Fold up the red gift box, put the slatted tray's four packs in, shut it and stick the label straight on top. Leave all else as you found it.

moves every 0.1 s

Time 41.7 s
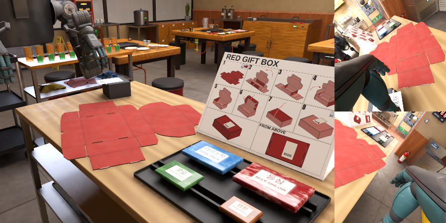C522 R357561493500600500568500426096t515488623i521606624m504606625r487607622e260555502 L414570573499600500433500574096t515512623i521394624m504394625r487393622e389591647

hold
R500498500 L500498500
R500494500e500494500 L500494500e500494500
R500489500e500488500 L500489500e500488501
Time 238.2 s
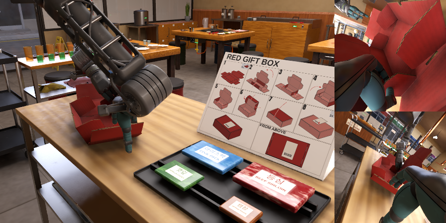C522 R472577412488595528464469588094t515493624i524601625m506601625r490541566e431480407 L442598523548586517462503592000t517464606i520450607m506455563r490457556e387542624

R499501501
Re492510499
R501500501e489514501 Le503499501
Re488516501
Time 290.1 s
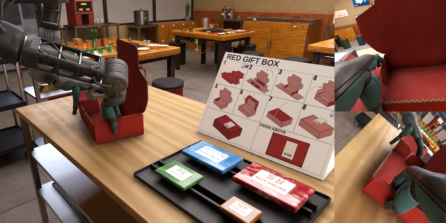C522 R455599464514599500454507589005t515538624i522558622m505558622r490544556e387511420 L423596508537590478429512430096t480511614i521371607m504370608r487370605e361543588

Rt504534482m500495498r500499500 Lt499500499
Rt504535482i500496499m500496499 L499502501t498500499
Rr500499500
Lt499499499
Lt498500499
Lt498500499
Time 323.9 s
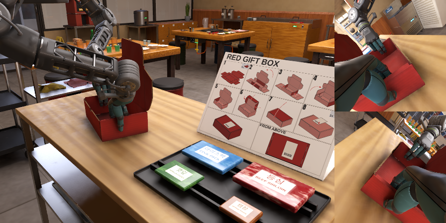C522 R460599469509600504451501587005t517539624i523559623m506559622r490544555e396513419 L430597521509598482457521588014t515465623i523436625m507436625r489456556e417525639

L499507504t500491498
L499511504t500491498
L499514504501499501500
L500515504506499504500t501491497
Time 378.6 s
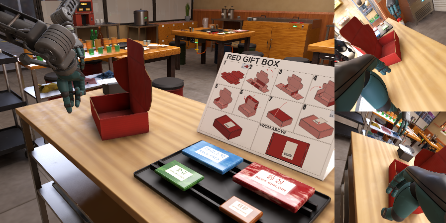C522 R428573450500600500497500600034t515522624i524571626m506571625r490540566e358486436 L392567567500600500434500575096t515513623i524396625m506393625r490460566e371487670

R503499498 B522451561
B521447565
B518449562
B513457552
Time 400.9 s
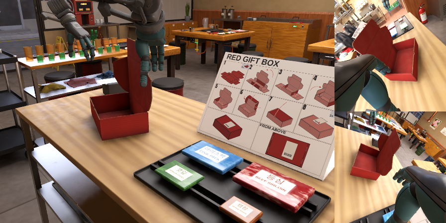C522 R489543418500600500509500600096t515477618i521617617m504618618r487616616e406476411 L408553542500600500417500555096t515513623i524396625m506393625r490460566e360474638

R526498466499519500500t500499499e515523507
R525498466500519500500t500503501e517520504
R526497465499519500500t500503502e519520504
R526497465499519500500t500502501e520517502
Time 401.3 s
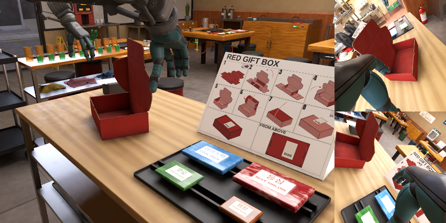C522 R500542403500600500537500593096t515477617i521615618m504616620r487616616e414485413 L408553542500600500417500555096t515513623i524396625m506393625r490460566e360474638

R526498466499519500500t500504502i500498501m500498501
R525498465499519499500t500510503i500493503m500496501
R525497465499519499500t500501500i501500500m499500500
R525498466500519500500i500502499m500502500
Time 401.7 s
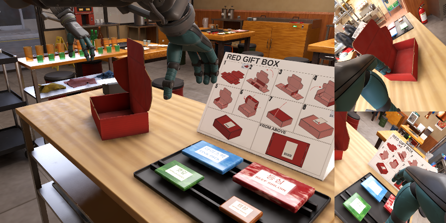C522 R509541390500600500558500581096t515483619i521611620m504613621r487616616e422488411 L408553542500600500417500555096t515513623i524396625m506393625r490460566e360474638

R524498468499518500500
R515498480499511499500
R505499493
hold
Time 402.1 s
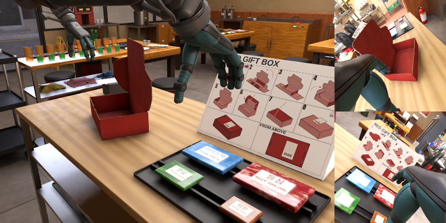C522 R517540379500600500574500568096t515479618i521614619m504616620r487616616e428488409 L408553542500600500417500555096t515513623i524396625m506393625r490460566e360474638

hold
hold
hold
R499500500
hold
R499500500
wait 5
R501500500
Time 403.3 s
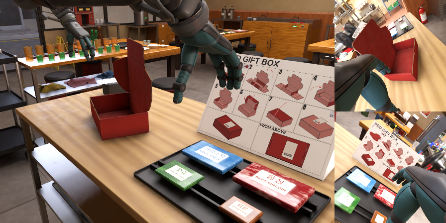C522 R517540380500600500574500568096t515479618i521614619m504616620r487616616e427488409 L408553542500600500417500555096t515513623i524396625m506393625r490460566e360474638

R504502500500501501500
R510505501499503502500e506498496
R516509503498505503500e508496494
R522512504497507503500e512496493
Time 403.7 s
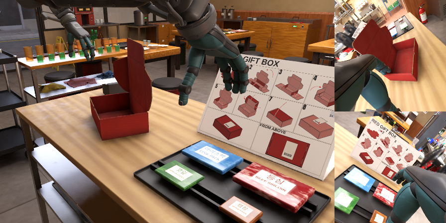C522 R520543380497600499576503565096t515479618i521614619m504616620r487616616e430488407 L408553542500600500417500555096t515513623i524396625m506393625r490460566e360474638

R528515505496508504500e516496492
R533517506494509503500e519494490
R536519507493510503500e522493489
R539520508492511501500e524492489
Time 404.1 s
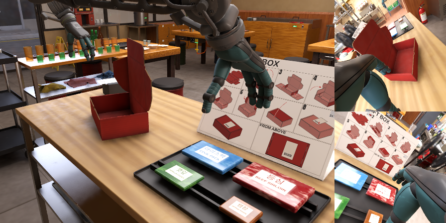C522 R532549382492599493583510555096t515479618i521614619m504616620r487616616e438485403 L408553542500600500417500555096t515513623i524396625m506393625r490460566e360474638

R542521508491512499500e527490489
R542520509490511497500e529488489
R542520510490510495500e530486489
R542518511491509492500e532484489
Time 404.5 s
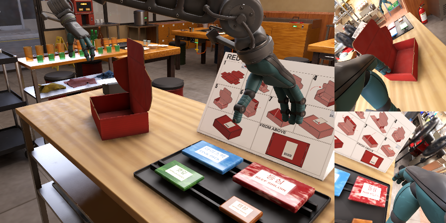C522 R551559386491598480591516537096t515479618i521615619m504616620r487616616e451480399 L408553542500600500417500555096t515513623i524396625m506393625r490460566e360474638

R541515511492506489500e533482491
R538512511493503487500e533480492
R534509513495500486500e533479494
R529507514498496486500e532478495
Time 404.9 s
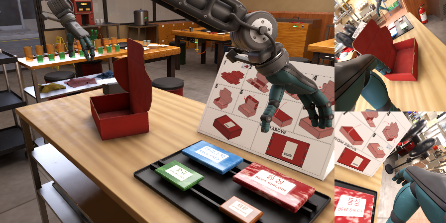C522 R568564390506595470595504530096t515479618i521615619m504616620r487616616e465472395 L408553542500600500417500555096t515513623i524396625m506393625r490460566e360474638

R524504515501493488500e532476497
R517502514503490490500e531476498
R510500513505488493500
R501500510507487497500e527474501
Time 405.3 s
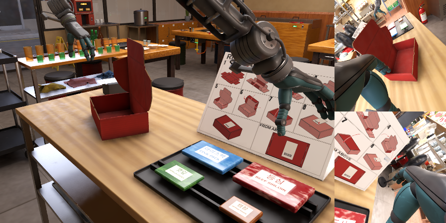C522 R577565396524594476590488543096t515479618i521615619m504616620r487616616e478462394 L408553542500600500417500555096t515513623i524396625m506393625r490460566e360474638

R495498506508487501500e526475503
R489497504508487505500
R485495500507488507500
R482494495506490509500
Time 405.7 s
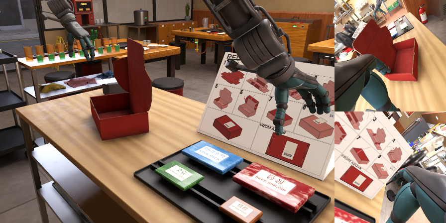C522 R573564399523597490581487558096t515479618i521615619m504616620r487616616e488451396 L408553542500600500417500555096t515513623i524396625m506393625r490460566e360474638

R480493492506491511500
R481491491505493512500
R483491491503495511500
R485492491502496510500
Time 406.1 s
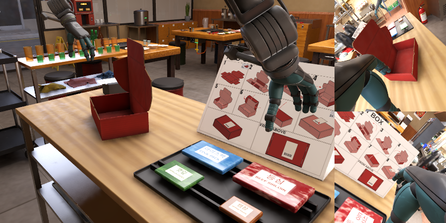C522 R566561396510599498576493565096t515479618i521615619m504616620r487616616e494444398 L408553542500600500417500555096t515513623i524396625m506393625r490460566e360474638

R488494493501497508500
R493495495500498505500
R497497497
R499499499500500501500
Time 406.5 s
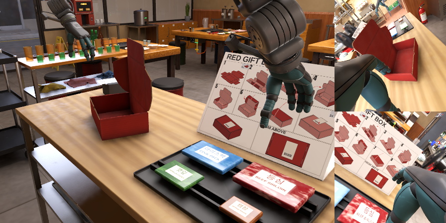C522 R561559393500600500573500568096t515479618i521615619m504616620r487616616e495441399 L408553542500600500417500555096t515513623i524396625m506393625r490460566e360474638

hold
hold
hold
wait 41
R500501500
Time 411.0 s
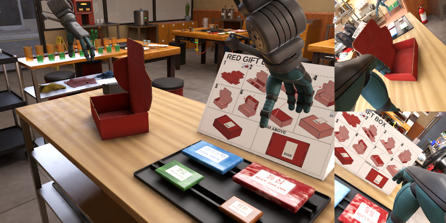C522 R561559393500600500574500568096t515479618i521615619m504616620r487616616e495441399 L408553542500600500417500555096t515513623i524396625m506393625r490460566e360474638

R500506500e500506500 L500505500e500505500
R500513500e501513500 L500513500e500513500
R500521500e499521500 L500521500e500520500
R500526500e495529498 L500526500e500523499
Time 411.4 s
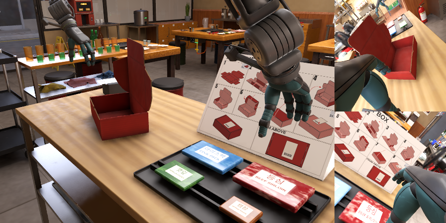C522 R561566393500600500574500568096t515479618i521615619m504616620r487616616e495447398 L408560542500600500417500555096t515513623i524396625m506393625r490460566e360478638

R500526500e495529498 L499525500e500523499
R500523500e498525499 L499523500e500522500
R501522499e500522500 L500522500e500522500
R500521500e501521501 L500521500e500522500
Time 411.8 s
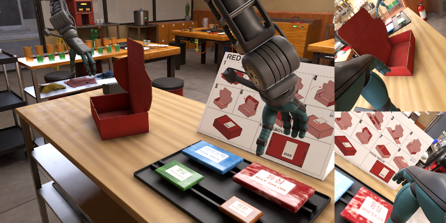C522 R561575393500600500574500568096t515479618i521615619m504616620r487616616e494458398 L408569542500600500417500555096t515513623i524396625m506393625r490460566e360488638

R500520500e501520501 L500521500e500521500
R500520500e501519500 L500520500e500520500
R501517500e503516501 L500517500e500519501
R500511500e506508503 L500510500e499515501
